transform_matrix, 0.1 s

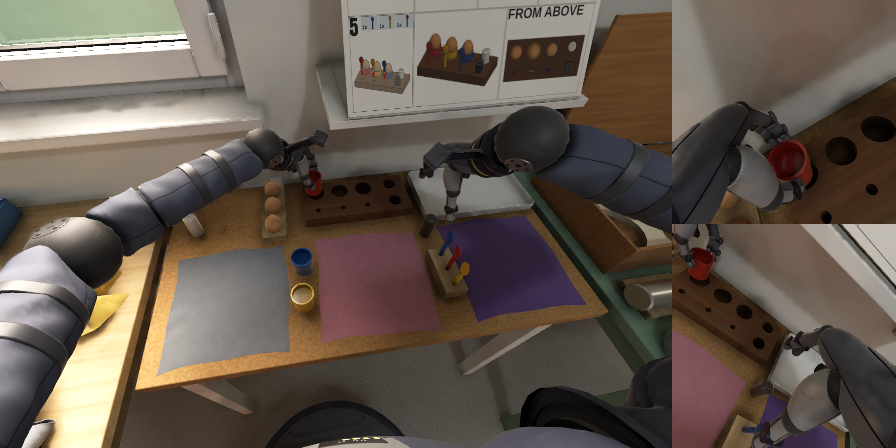R 474 -271 204, 0 0 -100, 100 0 0, 96, tips 15 -12 123, 23 106 124, 6 106 125, -10 40 66, -22 39 60. L 680 -48 92, -1 -31 -95, -99 14 -3, 40, tips 15 -18 124, 24 -73 125, 6 -73 125, -10 -43 56, -22 -42 51. Base. Head -10 52. Camera 124 -14 610, 61 -11 -79, -17 -98 0
right matrix: 0.000 1.000 0.000 0.474 1.000 0.000 0.000 -0.271 0.000 0.000 -1.000 0.204; gripper: 0.096; thumb: 0.015 -0.012 0.123; index: 0.023 0.106 0.124; middle: 0.006 0.106 0.125; ring: -0.010 0.040 0.066; little: -0.022 0.039 0.060
left matrix: -0.145 -0.989 -0.011 0.680 -0.940 0.141 -0.310 -0.048 0.309 -0.035 -0.951 0.092; gripper: 0.040; thumb: 0.015 -0.018 0.124; index: 0.024 -0.073 0.125; middle: 0.006 -0.073 0.125; ring: -0.010 -0.043 0.056; little: -0.022 -0.042 0.051
base: 0.000 0.000 0.000
head: -0.175 0.908

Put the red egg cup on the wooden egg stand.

right ring: -0.010 0.040 0.067
left matrix: -0.145 -0.989 -0.009 0.682 -0.940 0.141 -0.312 -0.053 0.309 -0.037 -0.950 0.087; gripper: 0.025; thumb: 0.016 -0.033 0.121; index: 0.023 -0.065 0.124; middle: 0.006 -0.065 0.123
